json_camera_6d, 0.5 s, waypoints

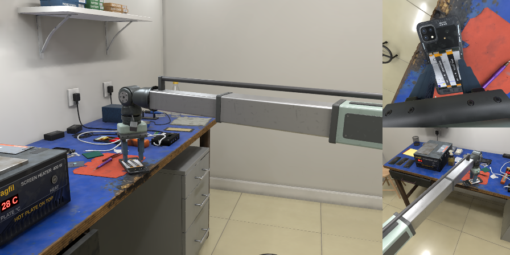R -205 105 1303, 0 97 23, -92 9 -39, 46. Camera 437, 0 -97 -23
{"arm": {"position": [-0.205, 0.105, 1.303], "rotation": [0.398, 0.212, -0.893, -0.917, 0.091, -0.388], "gripper": 0.046}}

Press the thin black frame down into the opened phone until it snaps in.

{"arm": {"position": [-0.206, 0.040, 1.288], "rotation": [0.397, 0.213, -0.893, -0.918, 0.090, -0.387], "gripper": 0.086}}
